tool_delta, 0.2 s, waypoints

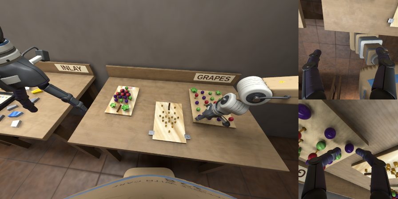R 309 507 324, -3 92 38, -85 18 -49, 34, tips 0 -25 146, 0 25 147. L -272 237 176, 0 100 0, 100 0 1, 126, tips 0 75 146, 0 -74 147. Base. Camera 558, 0 75 66, 100 0 0

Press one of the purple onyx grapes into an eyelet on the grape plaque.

R503502507500500500488t500506500i500494500 L500500500 B500500500
